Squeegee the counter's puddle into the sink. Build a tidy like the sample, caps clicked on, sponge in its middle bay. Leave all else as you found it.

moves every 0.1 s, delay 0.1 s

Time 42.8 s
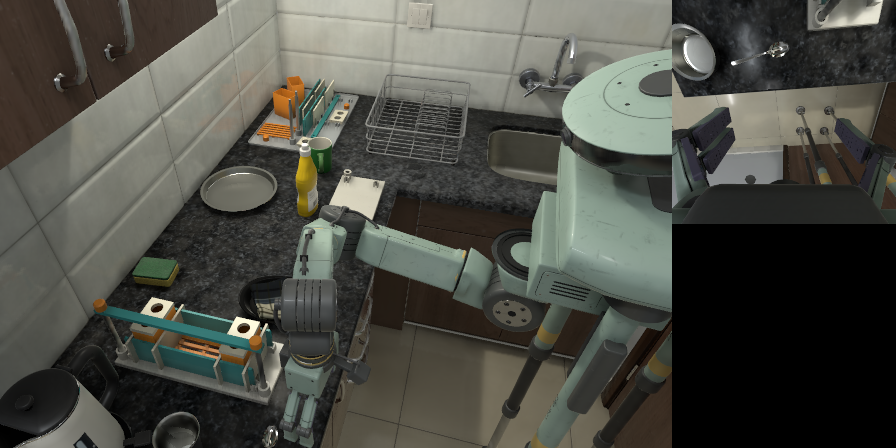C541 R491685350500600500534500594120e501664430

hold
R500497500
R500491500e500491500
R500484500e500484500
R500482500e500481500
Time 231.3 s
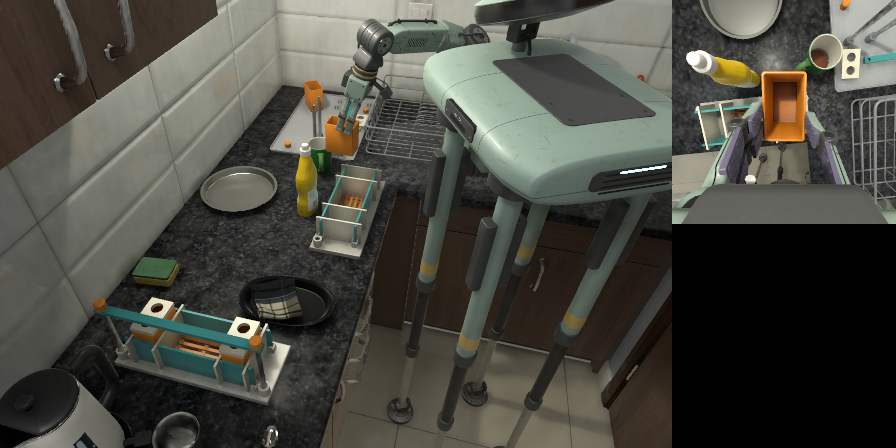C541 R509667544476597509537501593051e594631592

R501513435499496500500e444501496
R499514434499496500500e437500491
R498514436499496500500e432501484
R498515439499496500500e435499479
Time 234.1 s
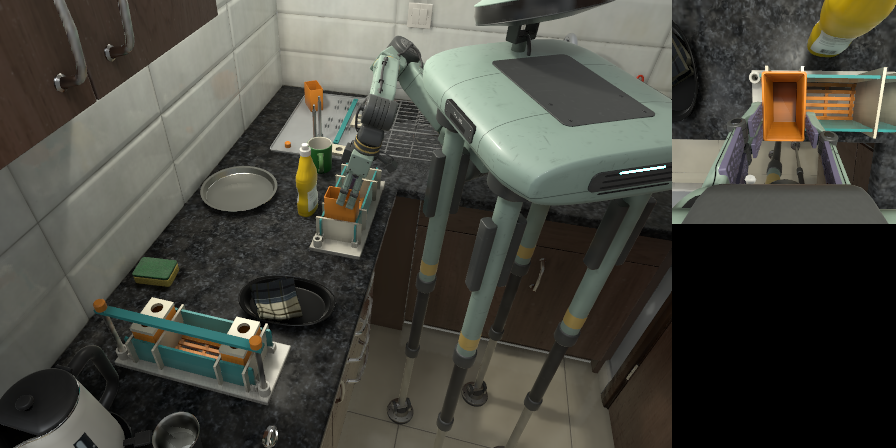C541 R508690497475597505526501597051e544635581

R500505500
R500506500
R500506500
R500506500
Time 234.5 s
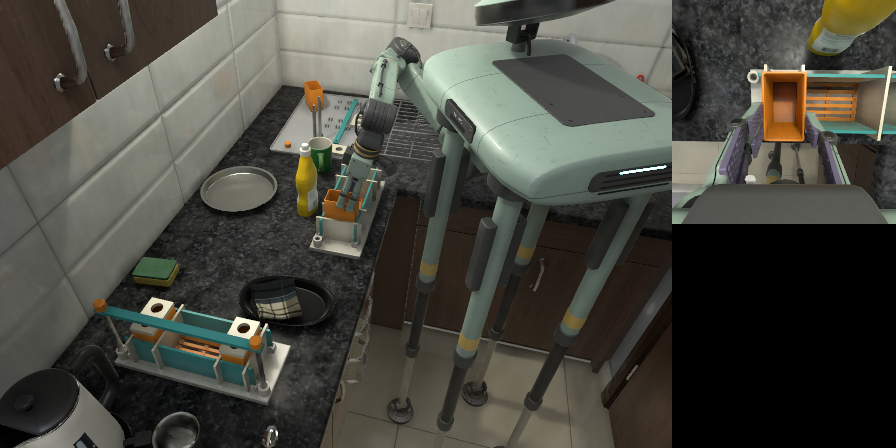C541 R508693497475597505526501597051e544636581

R500506500
R500506500
R500506500
R500506500
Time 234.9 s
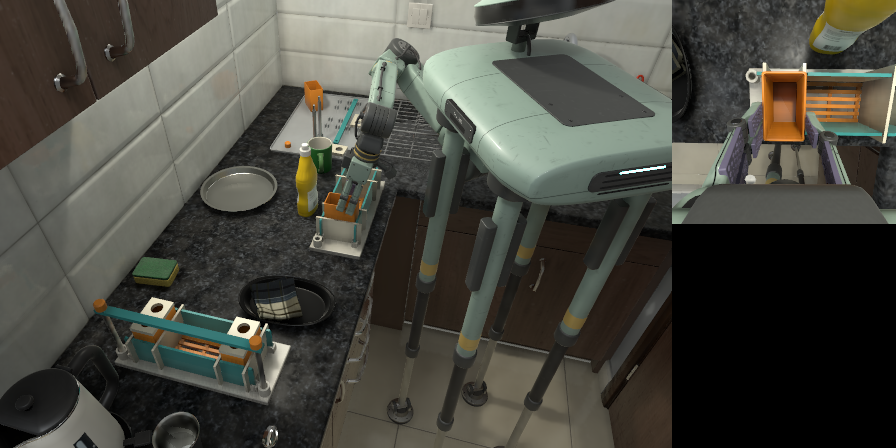C541 R508695497475597505526501597051e543637582

R501506500
R500505500
R500505500
R500506500
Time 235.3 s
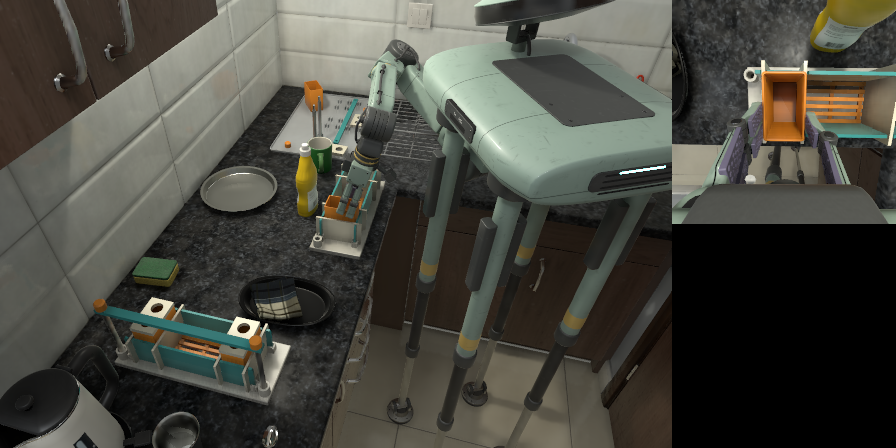C541 R508698497475597505526501597051e543638582

R500506500
R500506500
R500506500
hold
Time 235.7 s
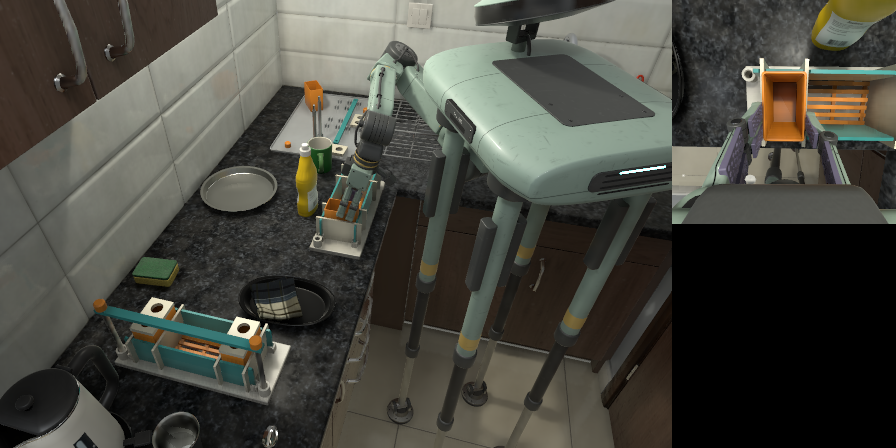C541 R508700497475597505526501597051e542639582

R500502500
hold
hold
R500500500500500500511
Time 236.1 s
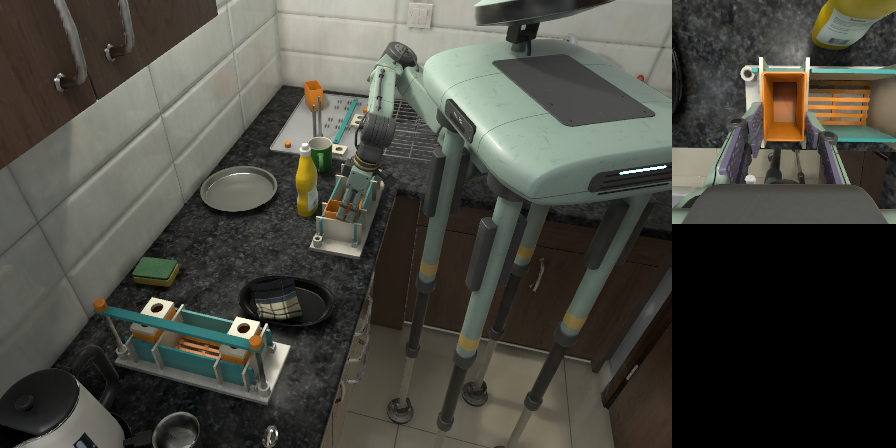C541 R508701497475597505526501597051e542639582

hold
hold
hold
hold
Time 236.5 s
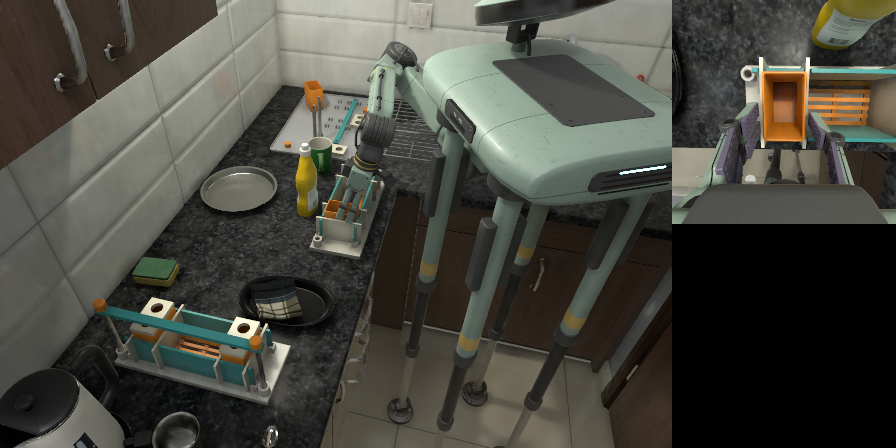C541 R508701497475597505526501597062e542639582

hold
hold
R500492501
R501480502
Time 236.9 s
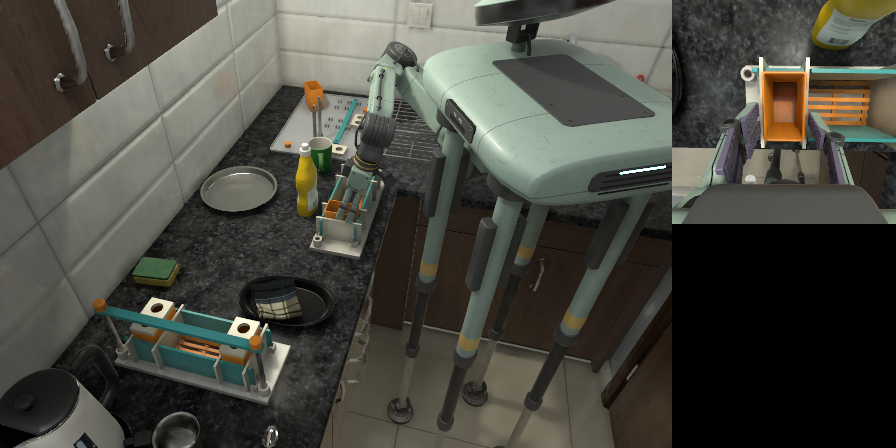C541 R508700497475597505526501597062e542639582

R503473513500496498500
R508474529500491496500
R512482545500486494500
R515492554500483494500
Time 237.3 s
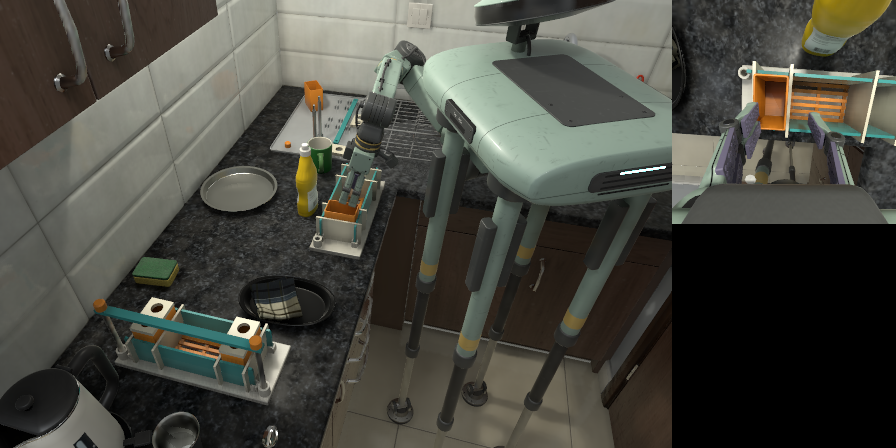C541 R510691504477597503518501598062e549641586

R516498559500482493500e561534530
R517499561501482492500e568518522
R516499560501482492500e569502512
R516499562501481492500e570491504
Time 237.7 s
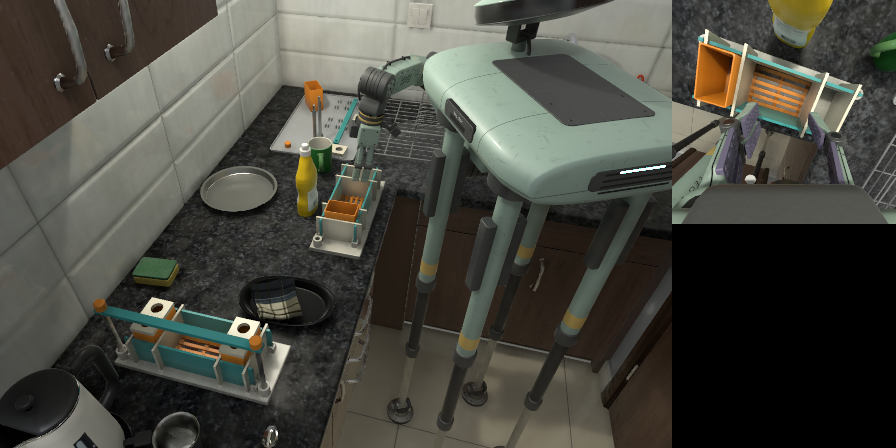C541 R518689531488599498489501599062e580653600

R514499561501481493500e561483496
R513499562502481492500e552480493
R510499560502481493500e536485492
R507499562503481493500e525486492
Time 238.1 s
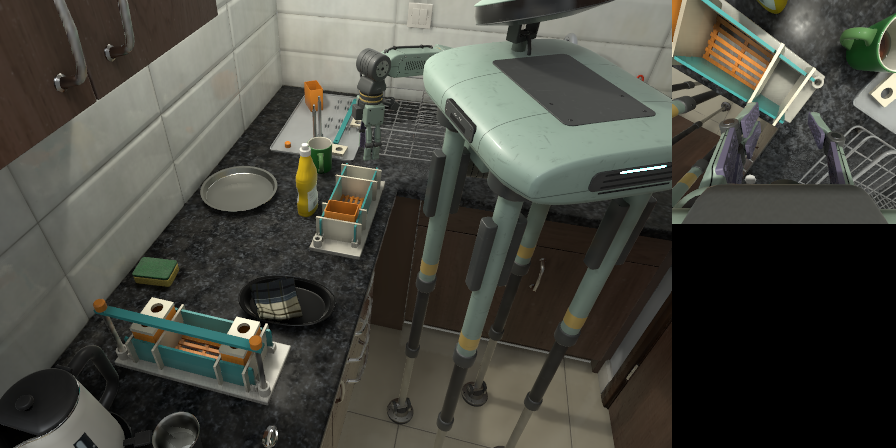C541 R522689553498600497466502594062e599649598

R504499562504481493500e517480491
R502498562505480493500e507482493
R498498562505480493500e497494499
R495499564505480494500e491498501
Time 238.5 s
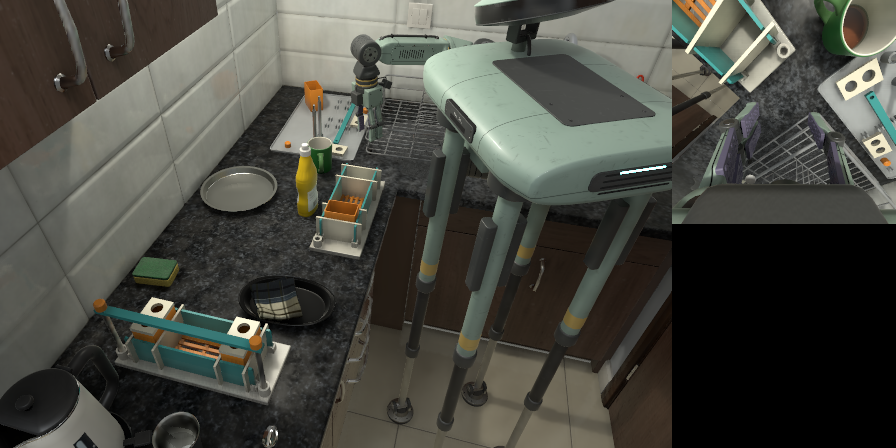C541 R524688579508600502442503581062e607642595

R491500563506480494500e489488498
R489498562507479494500e485487498
R485498562508479495500e481492500
R482499562508479496500e479499502
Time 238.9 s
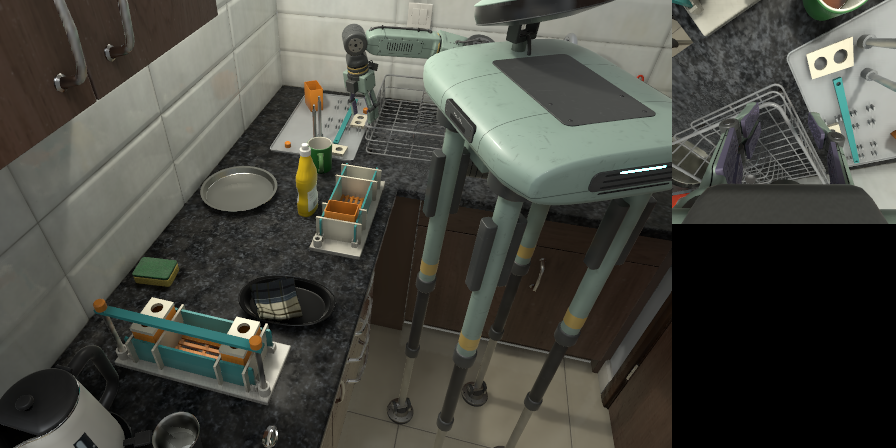C541 R521687604515598512421505562062e602640595

R479499560508480496500e477500502
R476498559509480497500e474502503
R473498557509480498500e474502502
R471499556509481498500e472505502
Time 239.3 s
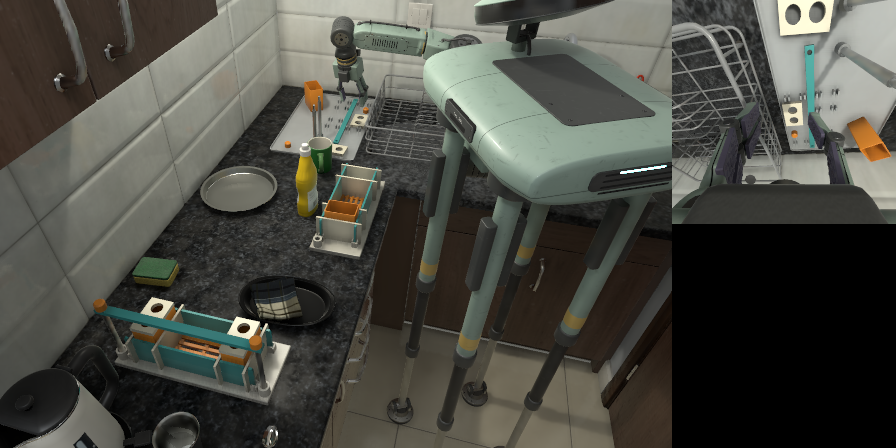C541 R511687632514595527406505535062e590640596

R468498556509481498500e470511502
R466499554509481499500e468512502
R465499553509480500500e467509500
R463498554509480500500
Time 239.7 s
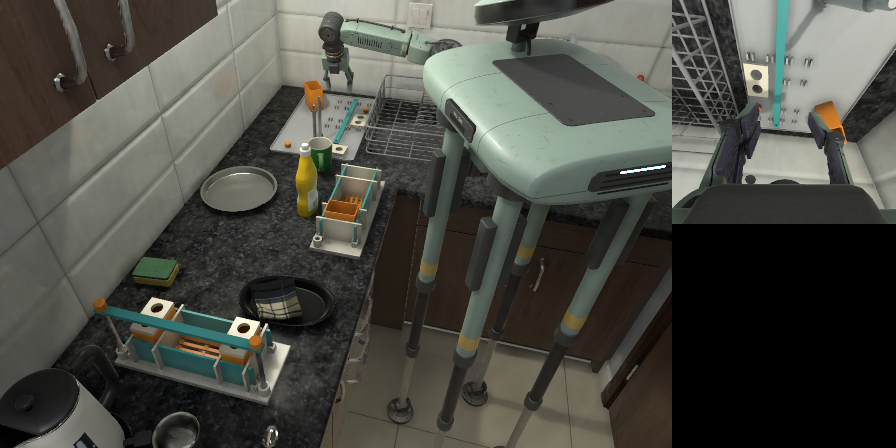C541 R499686654508592539401505509062e577644597

R463499553509481500500
R463502552509481500500
R466508548509483500500
R469515542508485500500
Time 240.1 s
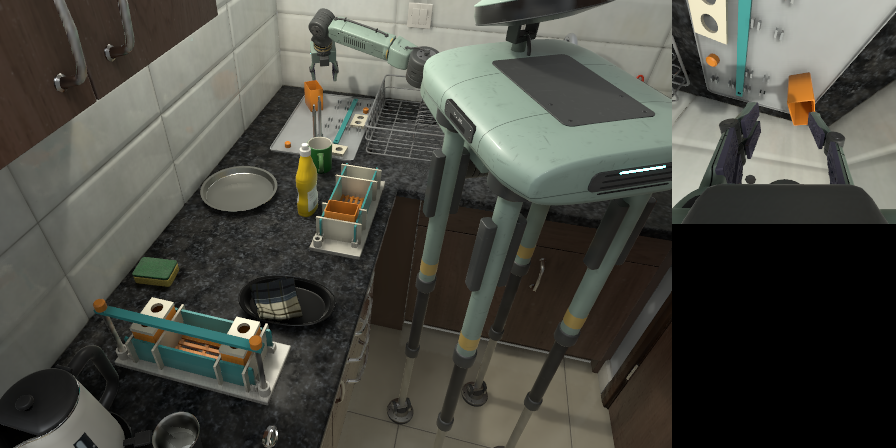C541 R486687675497587548401506484062e560650594

R477521530506489500500
R486521515504494500500
R493515506
R496508501502499501500
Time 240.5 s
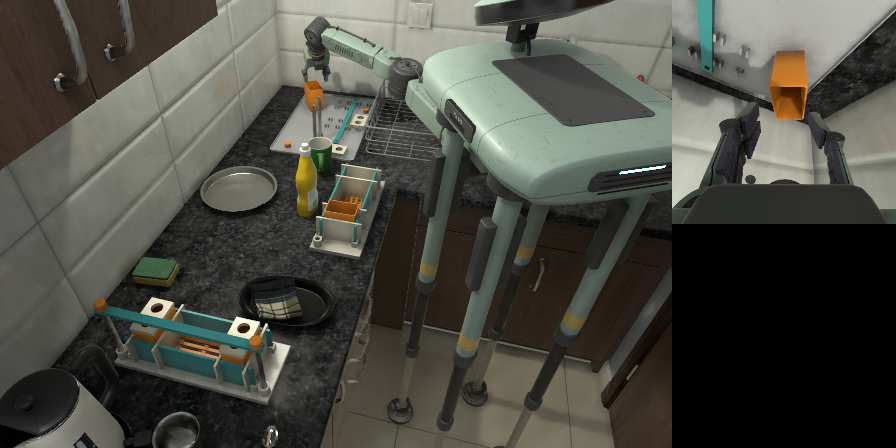C541 R480694683493585552404507475062e551655592

hold
hold
R499501500
R499509499500499500500
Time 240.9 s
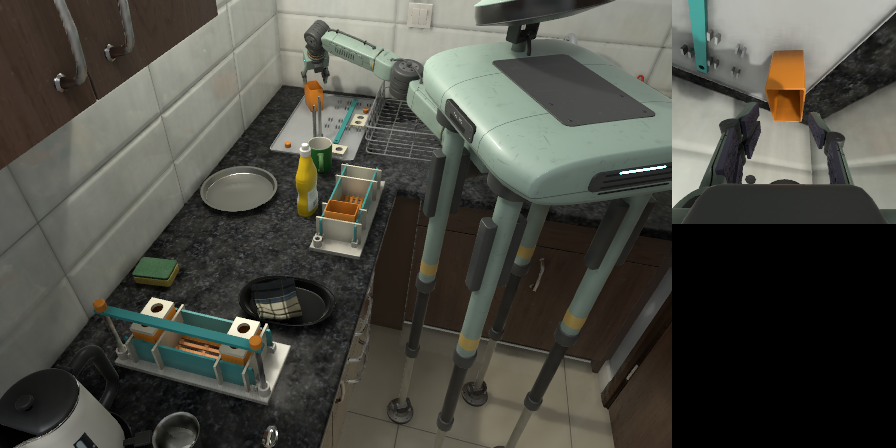C541 R479695684492584553404507474062e552656592

R499517498500497500500e509504505
R500520499
R499517499
R499510499
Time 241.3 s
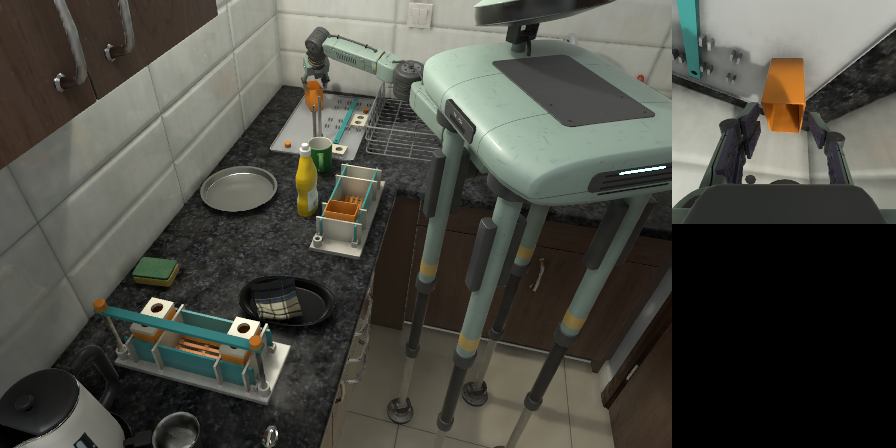C541 R479701683491584553404507472062e555657594

R500503500
hold
R500500500
hold
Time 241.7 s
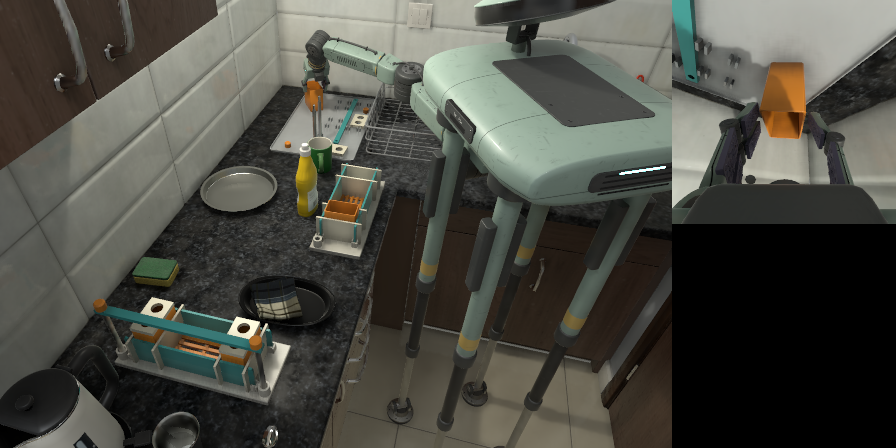C541 R479703683490584553404507472062e555659594

hold
R500499500500500500485
hold
hold
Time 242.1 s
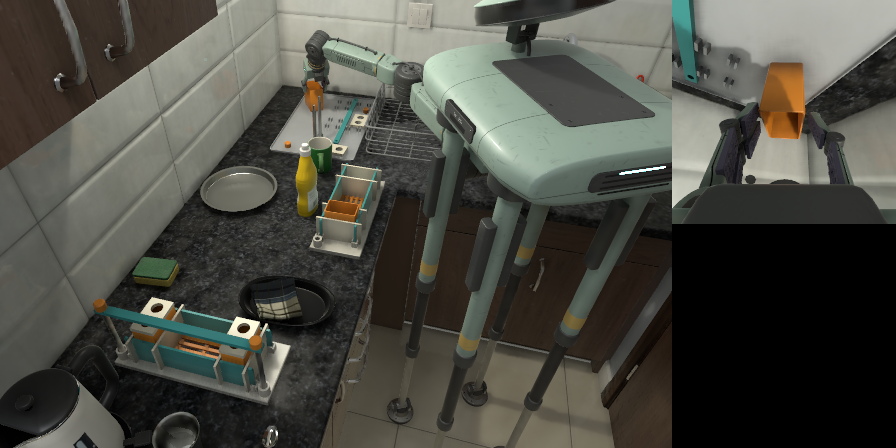C541 R479703683490584553404507472061e555659594

hold
hold
hold
hold
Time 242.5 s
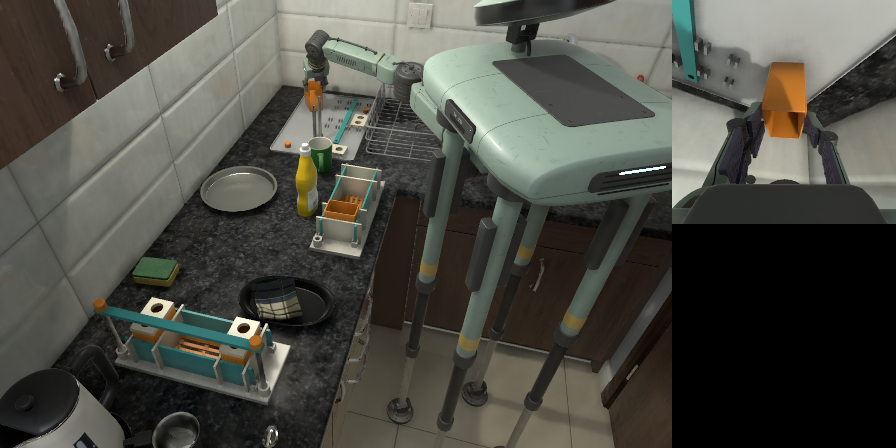C541 R479703683490584553404507472052e555659594

hold
hold
hold
hold
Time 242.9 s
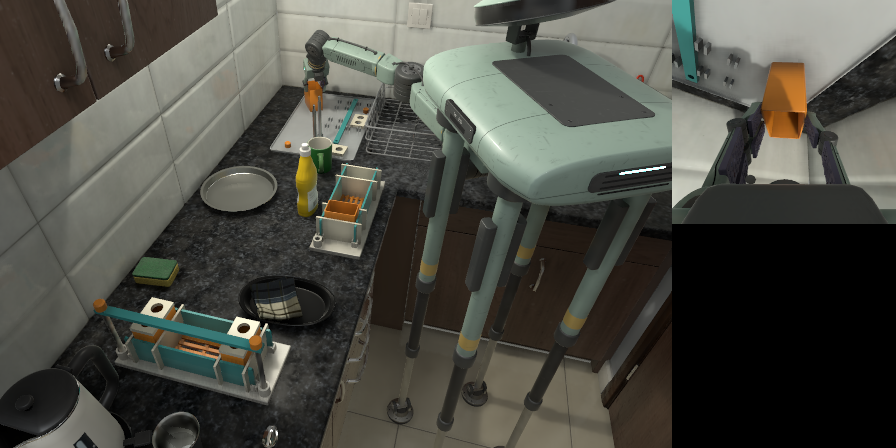C541 R479703683490584553404507472051e555659594

R500499501
R500491500
R500479500
R505470492
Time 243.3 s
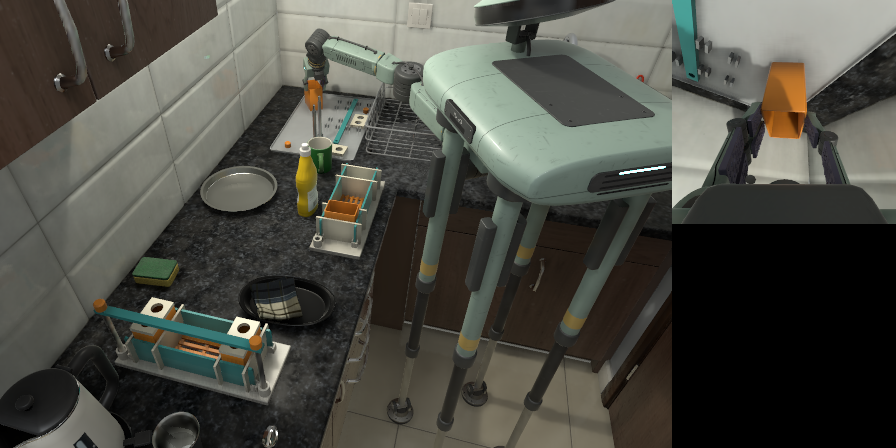C541 R479701683490584553404507472051e555658594

R514468479499502500500
R523471466498504501500e547477511
R529477456497504501500e555476509
R533482450497505501500e555479506
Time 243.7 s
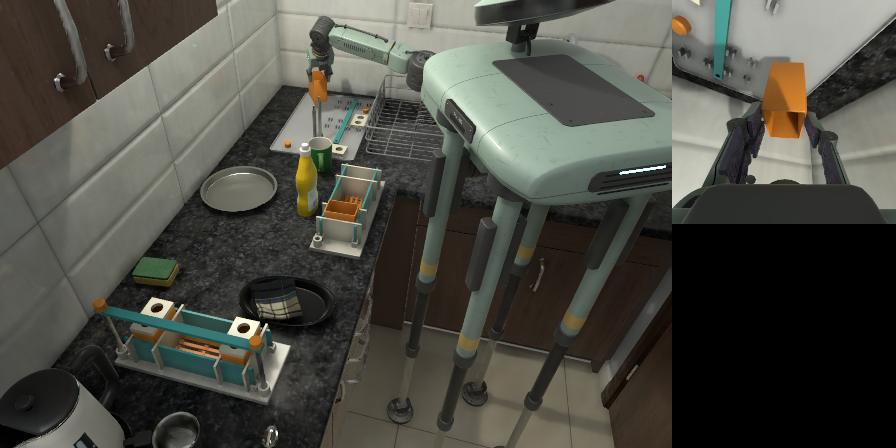C541 R485688674491585552403506475051e565651596

R534485447496506501500e550480501
R531486446495508501500e540483498
R527486444494511501500e530484496
R521488441493516502500e517484495
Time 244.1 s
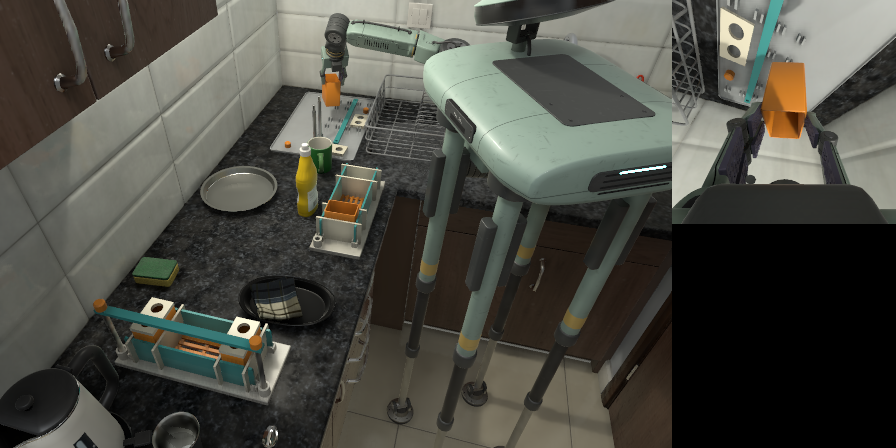C541 R498682652494587550401503483051e586643597

R514490439492522502500e505485494
R506492441491526502500e492487495
R500495442490528502500e483490496
R498496442491530502500e480491496
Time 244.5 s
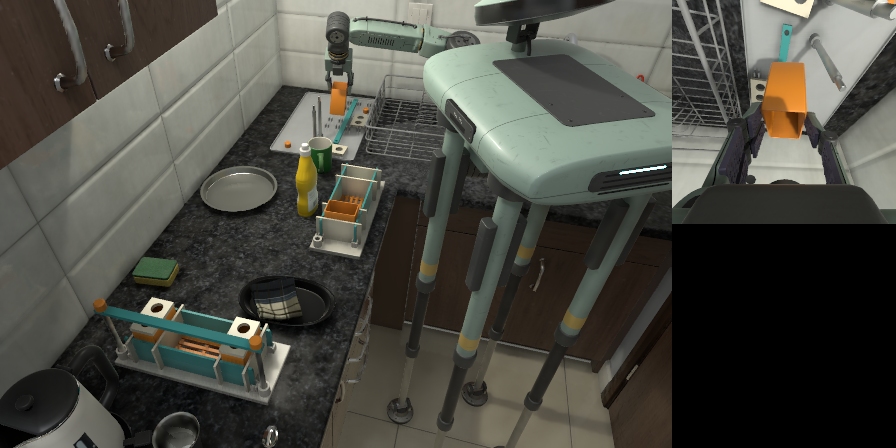C541 R503678628504591540401498514051e590637595

R497497440492530502500e479493496
R498495437493530501500e480491495
R500495437493528500500e482490494
R503494436495526500500e485489493
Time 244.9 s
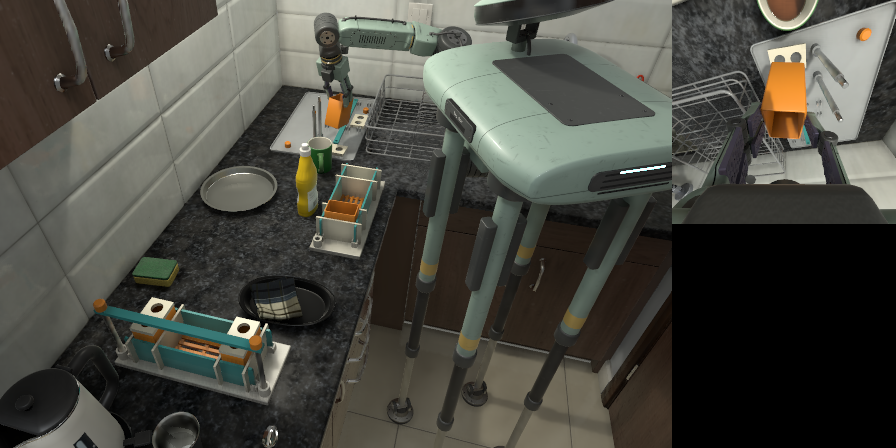C541 R502676604516595527415499553051e582633593

R504494437498524501500e490488492
R505494437500523503500e494485491
R505494436501523505500e497482490
R505495438500524507500e496491495
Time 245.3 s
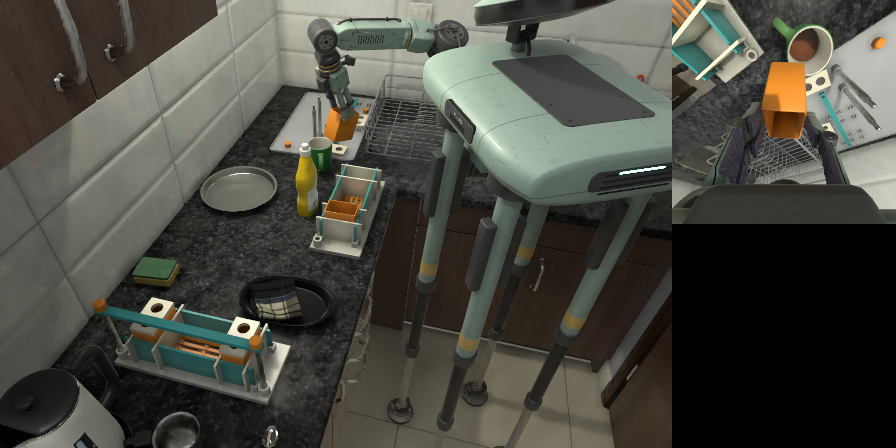C541 R503674579520596519437498577051e578628590

R506497439499526507500e494499499
R507501448496528502500e490502499
R508505458493530493500e480509501
R509508469491530484500e475511501
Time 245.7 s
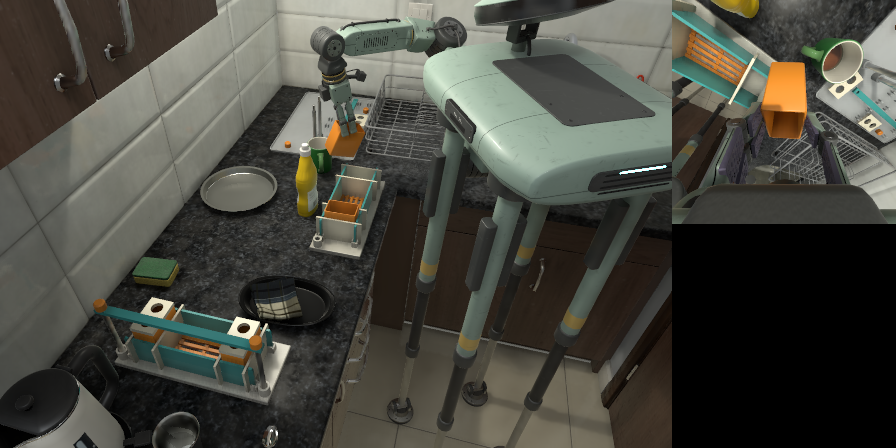C541 R506673556520597510469496595051e576625588

R509512478490530478500
R508512486493528479500
R507512491497526484500e491513504
R506511496500521490500e497516507
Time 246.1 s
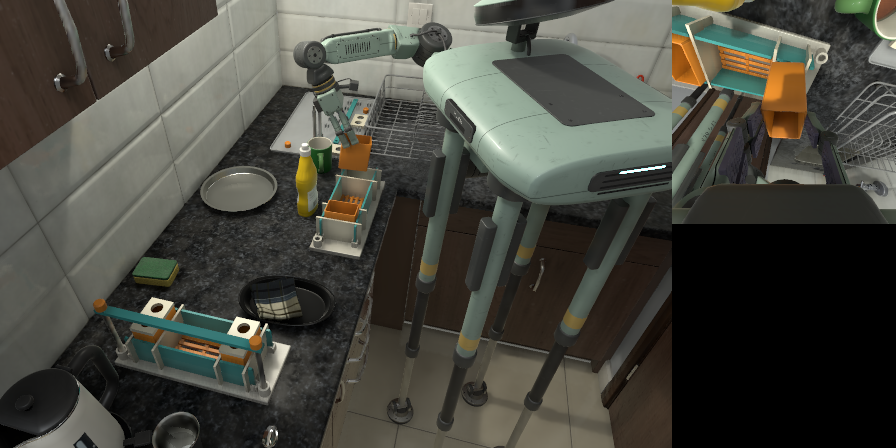C541 R510678547546587484515509598051e566630589

R504509499501515494500e501511506
R502505500501509497500
R501502500
R501500500500501499500
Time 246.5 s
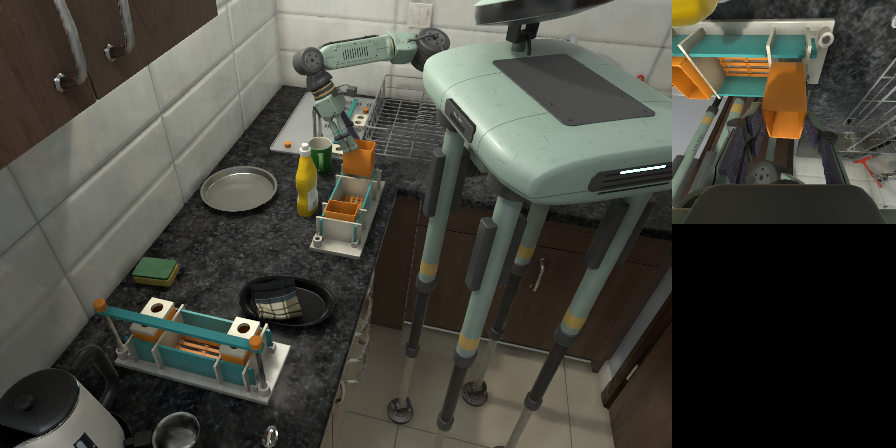C541 R511681547548585478531507595051e566633590

hold
R500500500
R500501500
R500504500
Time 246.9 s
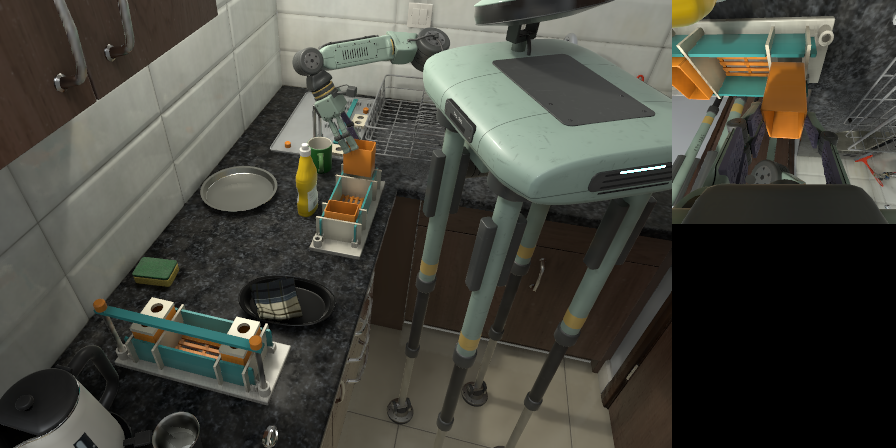C541 R511681547549584478531507595051e566633590

R500505500
R500506500
R500506500
R500506500
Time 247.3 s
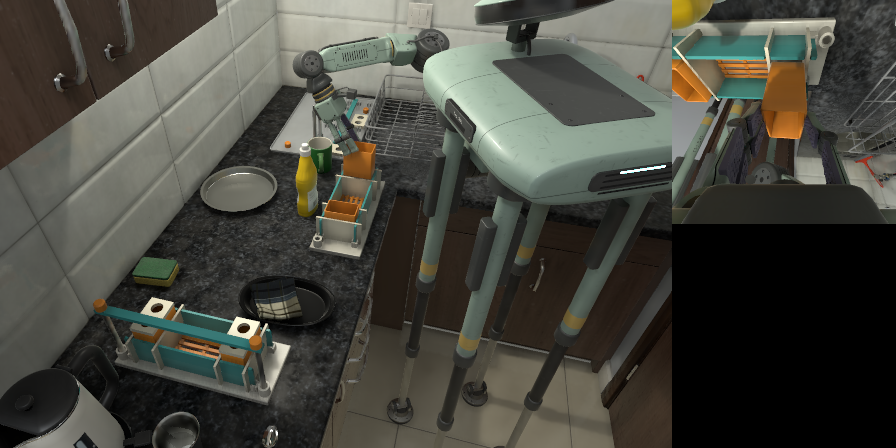C541 R511683547549584478531507595051e566634591

R500506500
R500506500
R500506500
R500506500
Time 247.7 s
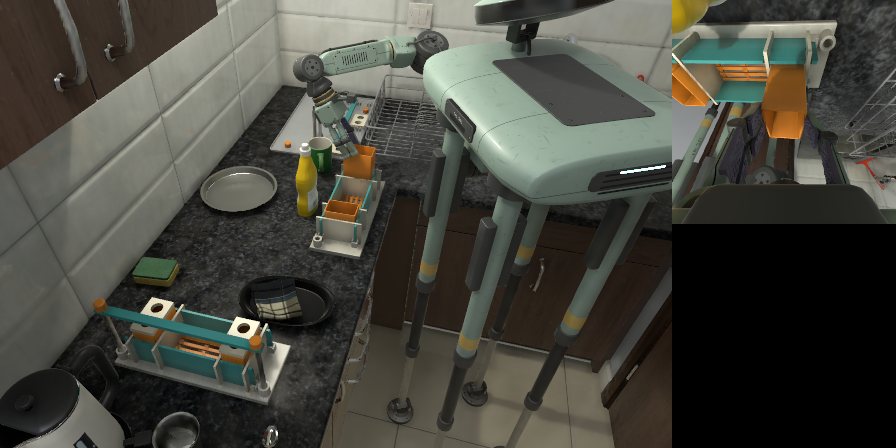C541 R511686547549584478531507595051e566635591

R500506500
R500506500
R500506500
R500506500
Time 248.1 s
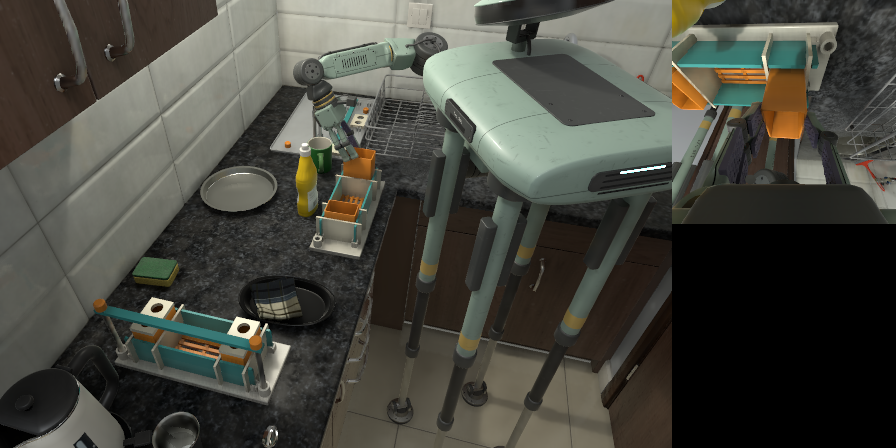C541 R511688547549584478531507595051e566637592

R500506500
R500506500
R500505500
R500506500
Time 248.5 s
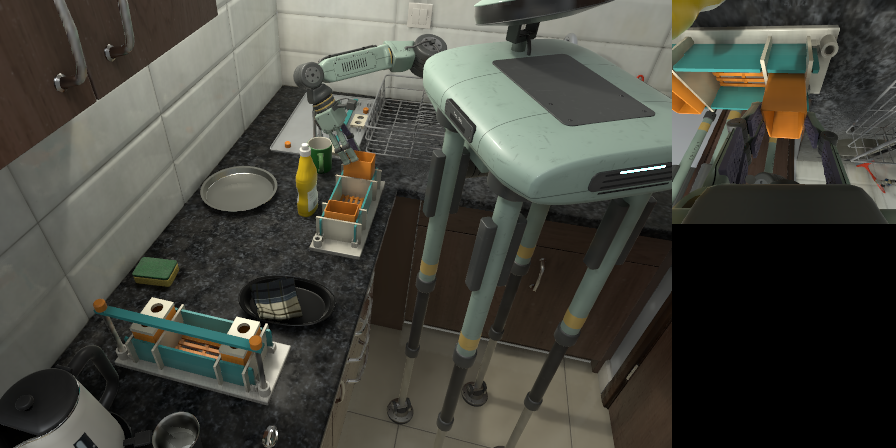C541 R511691547549584478531507595051e566638592

R500506500
R500506500
R500506500
R500506500e499501500
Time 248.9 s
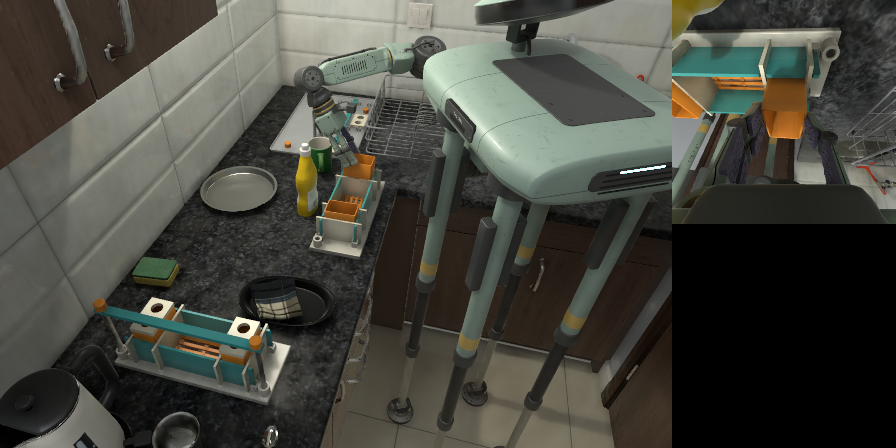C541 R511694547549584478531507595051e565640593

R500506500e499501500
R500505500e499501500
R500506500e499502500
R500506500
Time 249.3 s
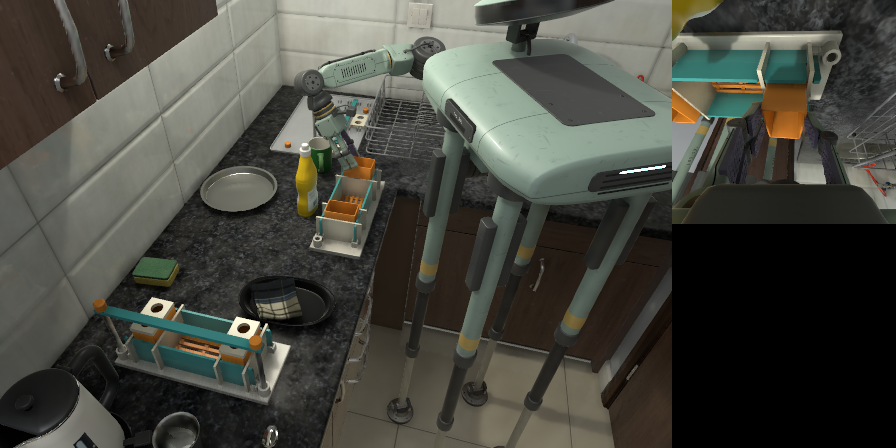C541 R511696547549584478531507595051e565640593

R500506500
R500506500
R500506500
R500506501
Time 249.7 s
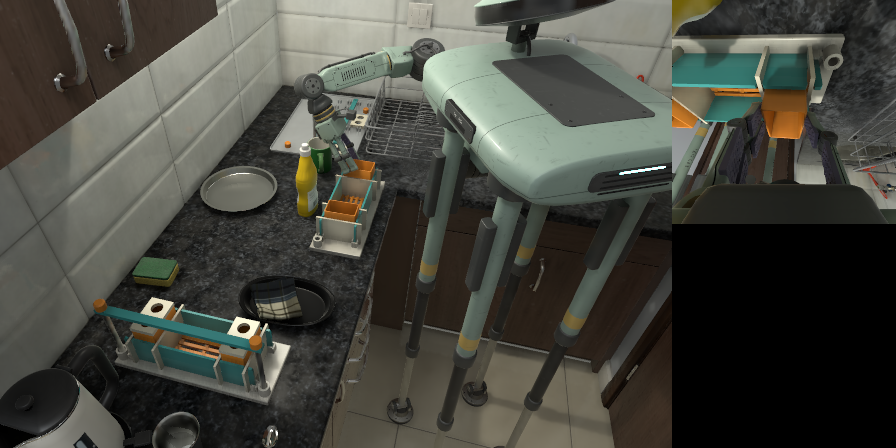C541 R511699547549584478531507595051e565642593

R500505500
R500504500
hold
hold
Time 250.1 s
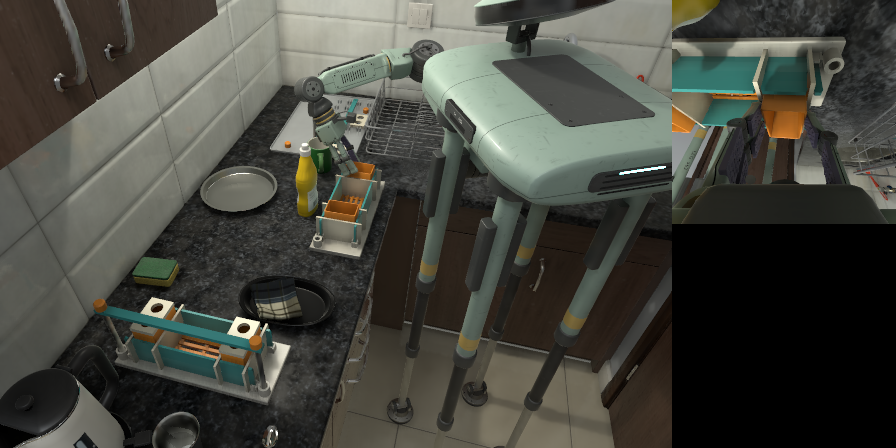C541 R511700547549584478531507595051e565643594

R500501500500499500510
R500501500500499500507
hold
hold
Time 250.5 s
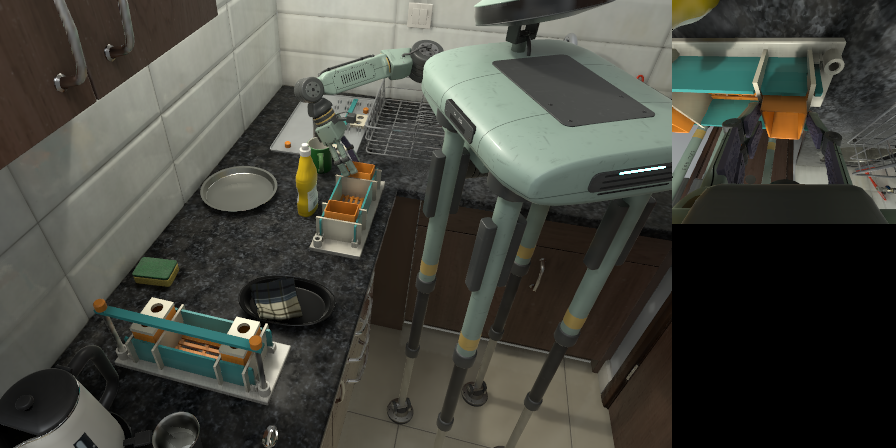C541 R511701547549584479530507595059e565643594

hold
hold
R500498500
R500487501
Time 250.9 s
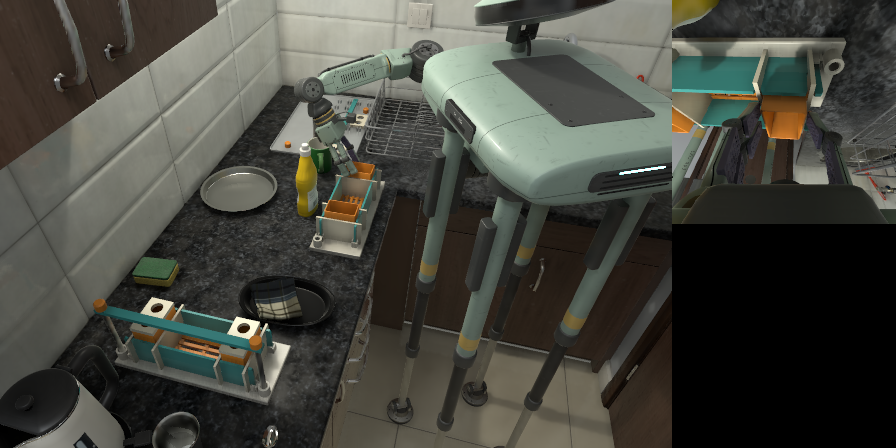C541 R511700547549584479530507595059e565643594

R499476505500501501500
R495474521503501505500e513485498
R491480540505501510500e520486500
R488491554506501513500e525493503
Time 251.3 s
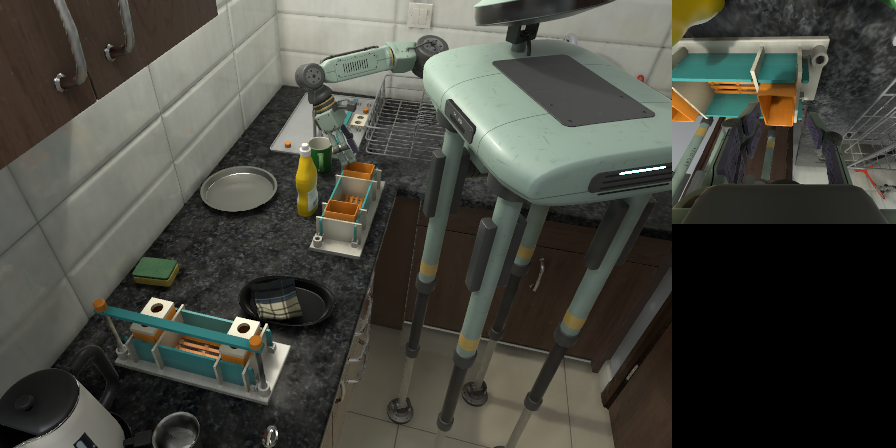C541 R510692553545587480530506595059e567639593

R487500560507502515500e526501506
R486504561508502516500e525505506
R485504563508502516500e523505505
R485504564508501516500e522507505
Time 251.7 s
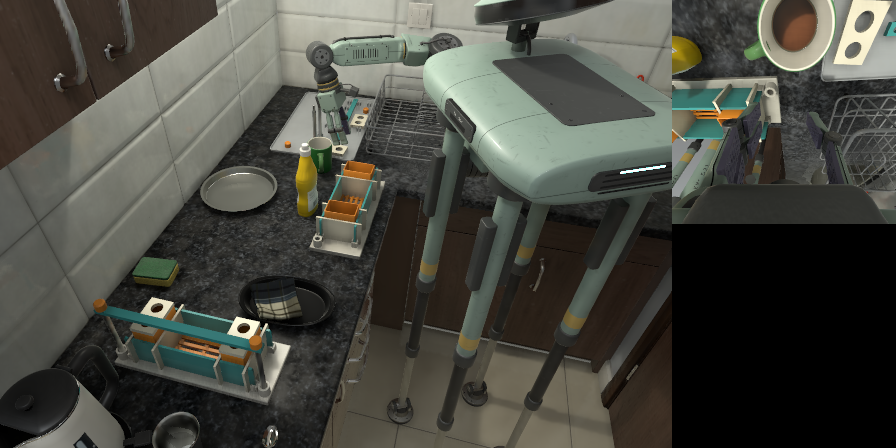C541 R504691577525596488532504595059e577638595

R485507563508501516500e520509505
R487518554508501515500e518515506
R489532546507501512500e515521507
R493543527504501507500e510523507
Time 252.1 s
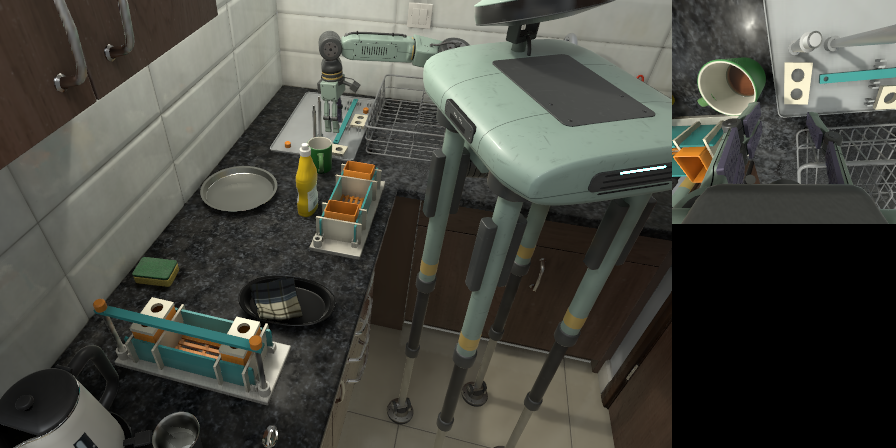C541 R499696601505600497533501594059e585642597

R496548511
R499541501
R500530499501500501500
R500514499
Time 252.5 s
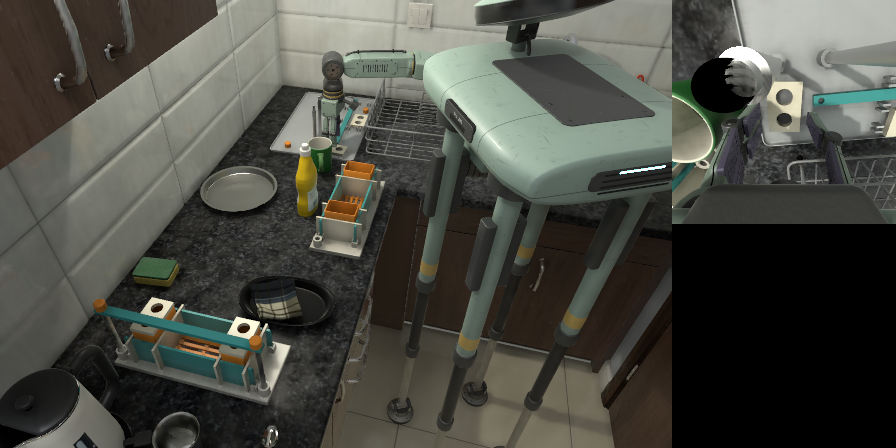C541 R498713605501600500534500594059e587652600

R500505499
hold
hold
R500507501
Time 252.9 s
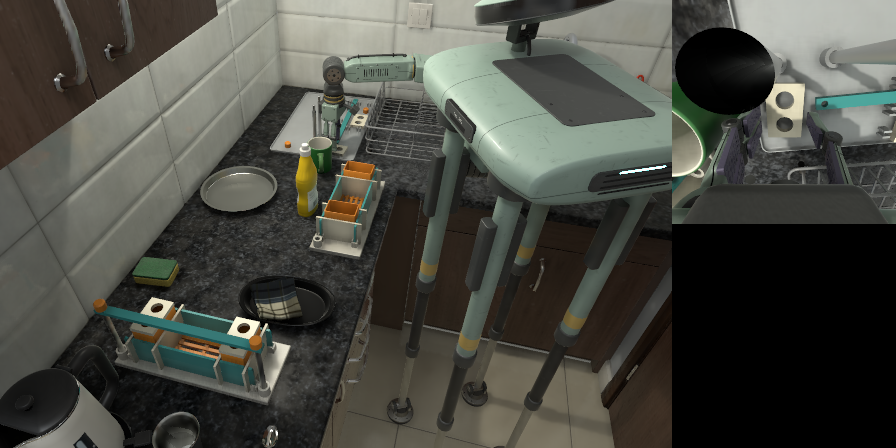C541 R498716605500600500534500594059e588654600

R500514501
R501516501e500505501
R500511500
hold
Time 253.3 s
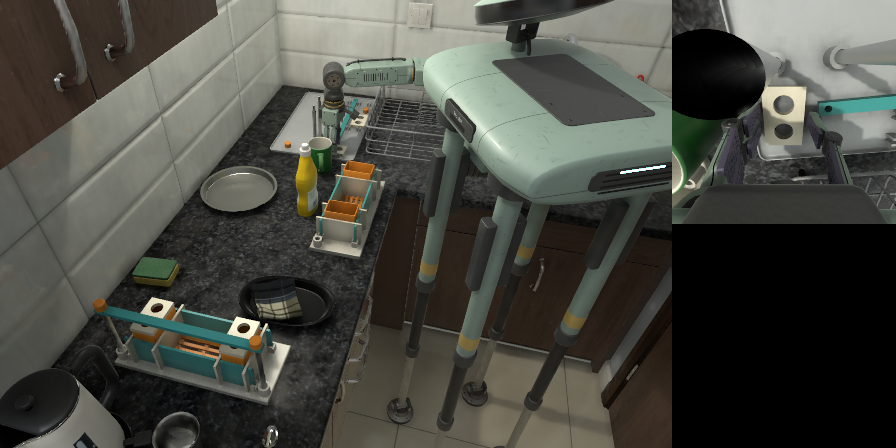C541 R498720606500600500534500594059e588656600

R500502500
hold
hold
R500500500500500500483
